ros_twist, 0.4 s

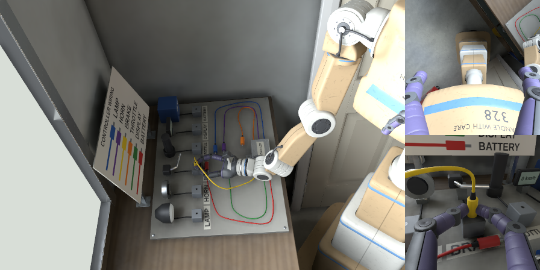R 331 -597 919, 42 -89 -17, -91 -42 0, 7, tips 0 -12 145, 0 11 146. L 284 -1 1446, 0 0 -100, 0 -100 0, 126, tips 0 75 146, 0 -74 147. Base. Camera 851 -1 2090, -42 -45 -79, -63 77 -10

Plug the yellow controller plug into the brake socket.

right_twist: {linear: {x: 0.000, y: 0.001, z: -0.004}, angular: {x: 0.00, y: 0.00, z: 0.00}}
right_gripper: {position: 0.000}
right_thumb: {thumb_x: 0.000, thumb_y: 0.000, thumb_z: 0.000}
right_index: {index_x: 0.000, index_y: 0.000, index_z: 0.000}
left_twist: {linear: {x: 0.000, y: 0.002, z: 0.000}, angular: {x: 0.00, y: 0.00, z: 0.00}}
left_gripper: {position: 0.126}
left_thumb: {thumb_x: 0.000, thumb_y: 0.000, thumb_z: 0.000}
left_index: {index_x: 0.000, index_y: 0.000, index_z: 0.000}
cmd_vel: {linear: {x: 0.000, y: 0.000}, angular: {z: 0.000}}
